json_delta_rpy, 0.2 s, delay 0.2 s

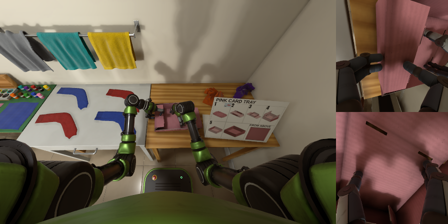R 524 -66 16, 0 -1 -100, -82 -58 1, 126, tips 0 -76 145, 12 74 147, -12 74 146. L 519 79 55, 2 -31 -95, 5 -95 31, 39, tips 0 30 128, 12 -26 130, -12 -26 130. Base. Head 0 57. Camera 98 -1 770, 54 0 -84, 0 -100 0

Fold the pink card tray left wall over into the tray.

{"right": {"grip": 0.93}, "left": {"position": {"x": -0.1, "y": 2.8, "z": 1.8}, "rotation": {"roll": -4.6, "pitch": -0.5, "yaw": 0.5}, "grip": 0.34, "index": {"index_x": 0.0, "index_y": -1.0, "index_z": 0.5}, "middle": {"middle_x": 0.0, "middle_y": -1.3, "middle_z": -0.4}}}
